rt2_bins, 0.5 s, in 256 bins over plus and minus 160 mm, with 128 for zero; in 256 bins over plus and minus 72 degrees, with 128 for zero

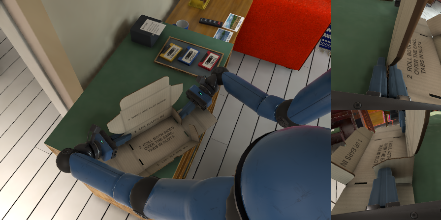R 444 -53 37, 3 97 -25, 100 -3 0, 0. L 527 157 42, -10 -91 -40, -99 9 5, 6. Base. Camera 134 350 903, 37 -37 -85, -71 -70 0

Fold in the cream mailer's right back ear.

0 151 152 127 128 128 130 255 128 128 128 128 128 128 255 128 128 128
